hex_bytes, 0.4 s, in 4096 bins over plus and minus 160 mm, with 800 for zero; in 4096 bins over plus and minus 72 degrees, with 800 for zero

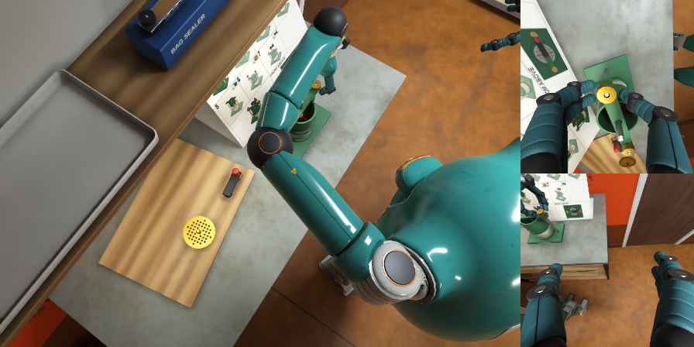R 564 735 603, -59 71 39, 56 0 83, 126, tips 0 -75 146, 12 74 147, -12 74 147. L 143 888 539, 1 100 0, 56 -1 -83, 33, tips 0 26 145, 12 -24 146, -12 -24 146. Base. Camera 1048, -1 95 30, 100 1 0

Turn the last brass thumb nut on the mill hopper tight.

80080080080080080000080080080080080080080080080080F7E9800800800243BE1800800800800800800800800800800800800
